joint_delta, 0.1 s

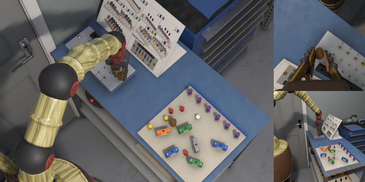R joints -28 20 30 87 0 44 166, 556 281 77, 1 0 -100, -68 73 -1, 27. Torso joints 249. Camera 185 -400 1658, 22 33 -92, 80 -60 -3

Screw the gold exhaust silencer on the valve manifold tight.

R500500500500500501504513
